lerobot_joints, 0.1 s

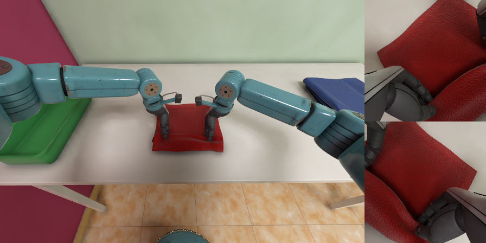R joints 77 28 -75 90 70 -90 61, 484 -104 825, -58 8 -81, 81 0 -59, 0, tips 16 40 124, 21 56 125, 5 54 124. L joints 101 20 -109 83 94 -67 65, 496 66 825, -59 -9 -81, -81 0 59, 4, tips 15 -37 123, 21 -55 125, 4 -57 124. Torso joints 241. Base. Head 0 50. Camera 172 0 1291, 64 0 -77, 0 -100 0
{"right_j1.pos": 77.1, "right_j2.pos": 28.2, "right_j3.pos": -74.5, "right_j4.pos": 90.2, "right_j5.pos": 70.4, "right_j6.pos": -89.8, "right_j7.pos": 61.2, "right_grip.pos": 0, "right_thumb_x.pos": 16.0, "right_thumb_y.pos": 39.5, "right_thumb_z.pos": 123.5, "right_index_x.pos": 20.6, "right_index_y.pos": 55.6, "right_index_z.pos": 125.0, "right_middle_x.pos": 4.7, "right_middle_y.pos": 53.7, "right_middle_z.pos": 124.1, "left_j1.pos": 101.0, "left_j2.pos": 20.2, "left_j3.pos": -109.4, "left_j4.pos": 83.3, "left_j5.pos": 93.7, "left_j6.pos": -66.8, "left_j7.pos": 65.2, "left_grip.pos": 4, "left_thumb_x.pos": 15.1, "left_thumb_y.pos": -37.3, "left_thumb_z.pos": 123.5, "left_index_x.pos": 20.6, "left_index_y.pos": -55.2, "left_index_z.pos": 124.6, "left_middle_x.pos": 4.1, "left_middle_y.pos": -57.0, "left_middle_z.pos": 123.9, "t1.pos": 241.4, "forward.pos": 0.0, "left.pos": 0.0, "turn_left.pos": 0.0, "pan.pos": -0.1, "tilt.pos": 50.0}

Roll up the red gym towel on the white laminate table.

{"right_j1.pos": 76.7, "right_j2.pos": 29.8, "right_j3.pos": -74.8, "right_j4.pos": 94.3, "right_j5.pos": 67.2, "right_j6.pos": -88.3, "right_j7.pos": 63.5, "right_grip.pos": 0, "right_thumb_x.pos": 16.6, "right_thumb_y.pos": 50.7, "right_thumb_z.pos": 119.5, "right_index_x.pos": 20.3, "right_index_y.pos": 47.9, "right_index_z.pos": 122.1, "right_middle_x.pos": 4.0, "right_middle_y.pos": 52.4, "right_middle_z.pos": 123.2, "left_j1.pos": 102.1, "left_j2.pos": 21.5, "left_j3.pos": -110.3, "left_j4.pos": 87.5, "left_j5.pos": 89.7, "left_j6.pos": -64.7, "left_j7.pos": 69.2, "left_grip.pos": 0, "left_thumb_x.pos": 16.3, "left_thumb_y.pos": -49.0, "left_thumb_z.pos": 119.5, "left_index_x.pos": 20.4, "left_index_y.pos": -48.9, "left_index_z.pos": 122.1, "left_middle_x.pos": 4.3, "left_middle_y.pos": -54.2, "left_middle_z.pos": 123.5, "t1.pos": 241.3, "forward.pos": 0.1, "left.pos": 0.0, "turn_left.pos": 0.0, "pan.pos": -0.1, "tilt.pos": 50.0}
